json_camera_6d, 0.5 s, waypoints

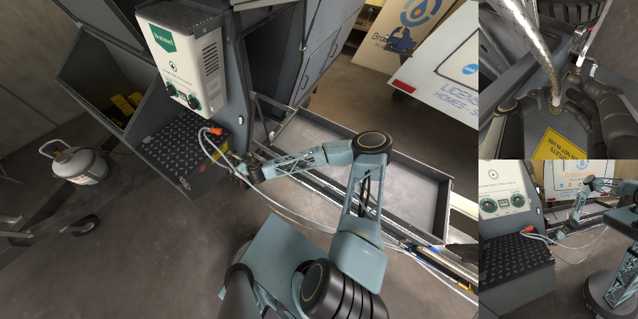R 15 8 1062, -27 -22 94, -53 85 5, 28, tips 0 -26 176, 30 25 178, 0 24 178, -30 24 178. Base. Camera 1852, 0 -51 -86
{"arm": {"position": [0.015, 0.008, 1.062], "rotation": [0.806, 0.481, 0.345, -0.527, 0.849, 0.046], "gripper": 0.028, "thumb": [0.000, -0.026, 0.176], "index": [0.030, 0.025, 0.178], "middle": [0.000, 0.024, 0.178], "ring": [-0.030, 0.024, 0.178]}, "base": [0.000, 0.000, 0.000]}

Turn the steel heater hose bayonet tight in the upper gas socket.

{"arm": {"position": [0.016, 0.008, 1.062], "rotation": [0.806, 0.481, 0.345, -0.527, 0.849, 0.046], "gripper": 0.016, "thumb": [0.000, -0.021, 0.176], "index": [0.030, 0.017, 0.178], "middle": [0.000, 0.018, 0.178], "ring": [-0.030, 0.018, 0.178]}, "base": [0.000, 0.000, 0.001]}
